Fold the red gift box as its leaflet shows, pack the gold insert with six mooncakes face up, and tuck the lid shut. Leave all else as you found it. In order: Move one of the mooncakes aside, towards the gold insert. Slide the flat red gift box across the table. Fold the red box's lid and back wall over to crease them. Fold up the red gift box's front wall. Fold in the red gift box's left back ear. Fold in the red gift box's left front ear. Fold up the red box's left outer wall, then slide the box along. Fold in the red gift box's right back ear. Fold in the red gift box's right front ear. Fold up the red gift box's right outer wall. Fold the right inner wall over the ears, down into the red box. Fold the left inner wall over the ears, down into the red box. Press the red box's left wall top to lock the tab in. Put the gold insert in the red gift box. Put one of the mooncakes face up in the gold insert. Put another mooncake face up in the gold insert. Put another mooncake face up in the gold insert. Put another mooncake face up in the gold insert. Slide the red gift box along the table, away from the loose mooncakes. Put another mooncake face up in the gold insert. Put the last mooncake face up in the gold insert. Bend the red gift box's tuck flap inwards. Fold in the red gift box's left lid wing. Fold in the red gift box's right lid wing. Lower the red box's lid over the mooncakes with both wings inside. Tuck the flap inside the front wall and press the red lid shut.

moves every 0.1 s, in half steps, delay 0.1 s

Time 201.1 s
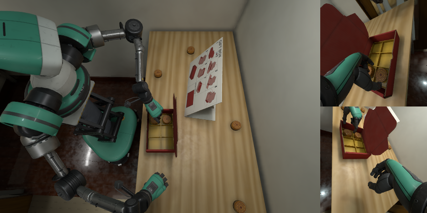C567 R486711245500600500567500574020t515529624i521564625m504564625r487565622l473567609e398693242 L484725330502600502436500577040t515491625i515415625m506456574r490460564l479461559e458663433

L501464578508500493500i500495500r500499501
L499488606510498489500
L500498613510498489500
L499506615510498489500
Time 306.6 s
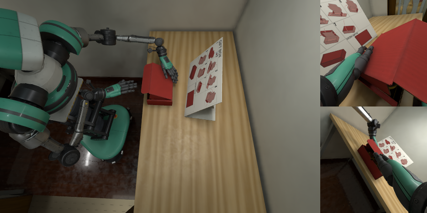C567 R436724370534594509581466548028t556604574i527644597m504650606r482645598l460623585e373720280 L495738408473590466428505569030t555396574i525354592m504347602r483356598l460376583e410695455

R545492583513512506500t498501500 L497506501502500501500i502503505l500500501
R526494543t501500500
Rt498501500 Ll500501501
Rt499500500 Lt500501501i501504505
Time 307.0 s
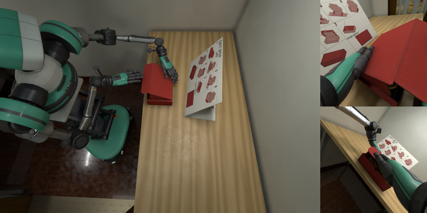C567 R443722387531594513586467538028t556604574i527644597m504650606r482645598l460623585e380720298 L496738409474590466427505568031t556396574i527354593m504347602r483356598l460377585e410695455

Rt499500500 Li501504506
R500504500t501499500 Lt500501501i501505506
R502516501500502500500t501500500 Li500506508
R504532502m500503496 L494504499t502501501i500507508
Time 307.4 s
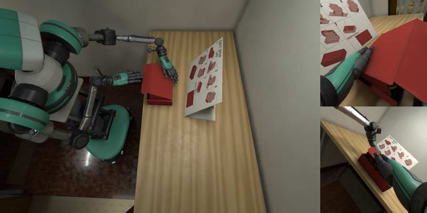C567 R444723387531594514586466539028t555604574i527644597m504650606r482645598l460623585e380720298 L496738409474590466427505568031t556397574i527354594m504347602r483356598l460377585e410695455

R505540503503502499500 Li500507508
R506540501503502499500t499500500 Li500509509
R512540499t500499500m500503496 L494508499t498499500i499509509
R519538498t499500500m500503496 Lt498499499i500505504
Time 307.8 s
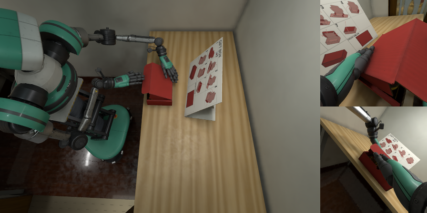C567 R444729387532594514586465537028t556604574i527644597m504651605r482645598l460623585e377721297 L496738408475590465427506568030t558398575i527357598m504347602r483356598l460377585e410695456

R527530499m500503495 Lt498499499i500504503
R529522499m499503495 Li501503502
R529516499m499503495r500497503 L493512501504504502500i501504502
R529516499m499503494 L495512502503504499500
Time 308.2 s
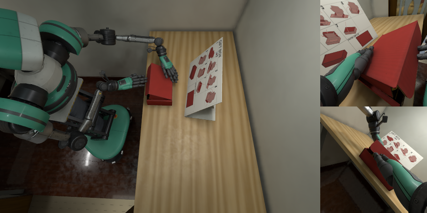C567 R448735387532594514586465537029t555604574i527644597m505651605r483645597l460623585e377721296 L496738408475590465427506568029t555396574i526358598m504347602r483356598l460377585e410695456

R525518499t501500500m500501498r499497502e516494499 L497512501503502495500i500507505
R519522498m500500499r498500499 L500512500502502487500i501505504
R507526499 L502518501501502479500i501503502
R497526501m500500499r497500499 L504524502501502470500t499499500i501502502
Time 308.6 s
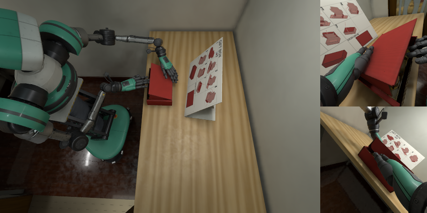C567 R453739387533593514586464537028t556604574i527644597m504650606r484644598l460623585e379720296 L496739408479591465427509568029t556396574i527357595m504347602r483356598l460377585e408696456

R490520502m500504495r497500500 L504526500501502465500i501501501
R484510501r497500500 L506528501500502462500t499500501i500505506
R464496501r496502498 L506528501499502469500t499500501i500505506
R451478501m501503495 L506528501500500478500i500505506
